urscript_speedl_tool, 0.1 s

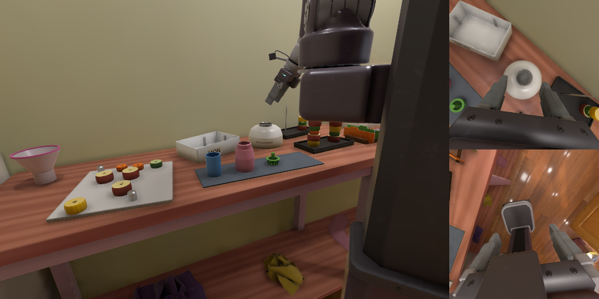R 624 34 552, 0 100 0, 87 0 -49, 94. L 187 89 869, -45 83 33, 58 -1 82, 62. Base. Camera 1141, -2 31 95, 100 5 0

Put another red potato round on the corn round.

speedl(in_tool([0.000, 0.000, 0.000, 0.00, 0.00, 0.00]), a=5) # right
rq_move(0) # right
speedl(in_tool([0.061, -0.228, 0.070, 0.32, -0.03, -0.61]), a=5) # left
rq_move(87) # left
set_base([0.000, 0.000, 0.00])
